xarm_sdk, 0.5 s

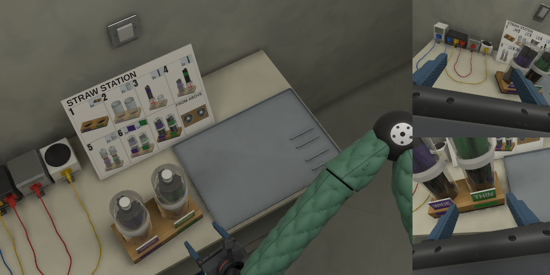R 709 30 136, 90 -2 -43, -1 -100 1, 82. L 656 419 244, 97 -19 -12, -18 -98 8, 110. Base. Camera 379 234 1407, 39 -27 -88, -59 -81 -2
right.set_servo_cartesian([709.4, 29.8, 136.4, 179.3, -64.8, -0.1])
right.set_gripper_position(631)
left.set_servo_cartesian([655.8, 419.1, 244.3, 145.7, -81.4, 23.3])
left.set_gripper_position(850)
base.move(0.0, 0.0, 0.0)

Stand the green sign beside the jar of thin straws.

right.set_servo_cartesian([680.7, 30.4, 181.6, 179.3, -64.8, -0.3])
left.set_servo_cartesian([656.0, 419.1, 244.2, 146.0, -81.5, 23.1])
